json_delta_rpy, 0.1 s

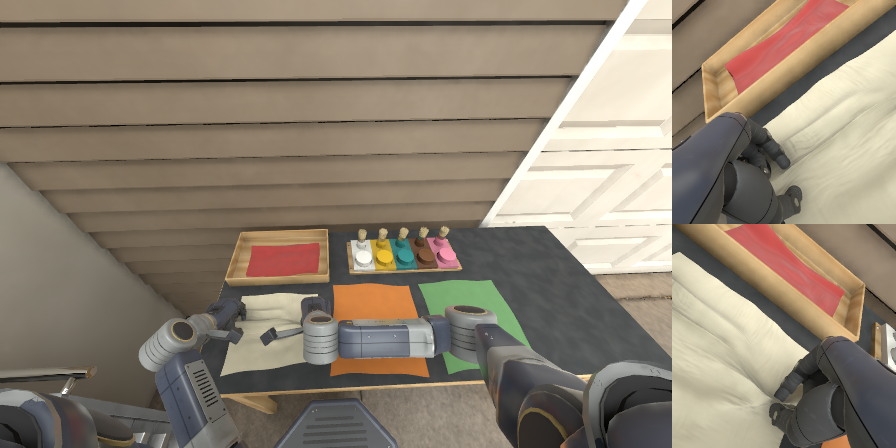R 358 65 13, -3 9 -100, 99 10 -2, 0, tips 15 38 123, 17 54 123, 7 45 62, -11 43 56, -22 42 51. L 364 260 13, -2 -8 -100, -100 7 1, 9, tips 16 -30 122, 17 -65 123, 6 -44 71, -10 -40 63, -21 -39 57. Base. Camera 113 -3 672, 70 -3 -72, -4 -100 0

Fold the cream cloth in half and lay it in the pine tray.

{"left": {"position": {"x": 0.5, "y": -0.1, "z": -0.5}, "grip": 0.00, "thumb": {"thumb_x": 0.2, "thumb_y": -1.7, "thumb_z": -0.5}, "index": {"index_x": -0.5, "index_y": 1.1, "index_z": -0.7}, "middle": {"middle_x": 0.0, "middle_y": 0.0, "middle_z": -1.5}, "little": {"little_x": 0.5, "little_y": 1.0, "little_z": -0.8}}}
